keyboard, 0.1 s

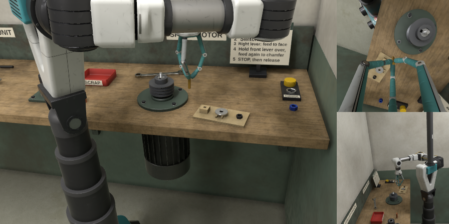R 45 462 1005, 0 100 0, 38 0 93, 4, tips 0 -7 199, 10 5 199, -7 3 200. Base. Camera 598, -3 51 86, 100 6 0

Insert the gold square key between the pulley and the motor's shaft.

> a16 r8 w12 q1 x4
